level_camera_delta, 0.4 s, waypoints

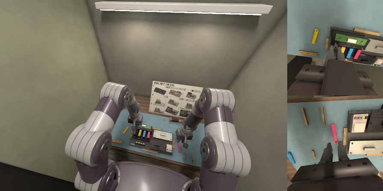R 263 765 313, 1 100 0, -100 1 8, 21. L -56 726 401, 1 100 -1, 97 -1 -22, 13. Base. Camera 836, 0 70 71, 100 0 0

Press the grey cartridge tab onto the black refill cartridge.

R500499500 L500504500500500500487 B500500500
